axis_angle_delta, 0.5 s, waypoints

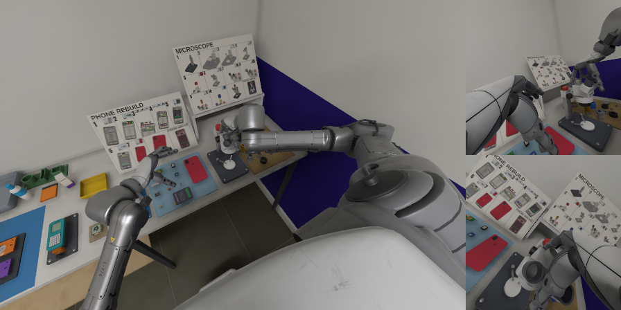R 586 -282 216, 9 -3 -100, 100 -1 9, 104, tips 9 -10 133, 25 114 134, 7 112 135, -11 44 71. L 552 -31 222, 19 -65 -73, -80 33 -50, 104, tips 9 10 133, 25 -112 135, 7 -113 135, -11 -113 131. Base. Head -29 50. Camera 122 -39 741, 56 -31 -77, -49 -87 0

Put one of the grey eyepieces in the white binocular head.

right position: -0.2 -0.6 6.0; gripper: 9.9; thumb: 0.1 0.5 0.1; index: 0.0 -0.5 0.2; middle: 0.0 -0.3 0.0; ring: 0.0 0.0 0.0
left position: 0.0 0.0 0.0
base: 0.0 0.0 0.0
head: 0.2 0.0
